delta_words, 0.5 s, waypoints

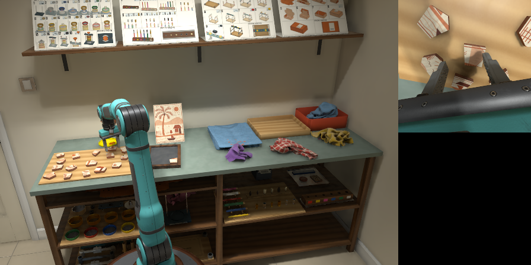R -529 837 1645, 1 100 0, -80 1 -60, 64. Base. Camera 905, -1 42 91, 100 3 0

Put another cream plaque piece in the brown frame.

R left 110 down 11 away 33 ccw 11 tipleft 1 B500500500
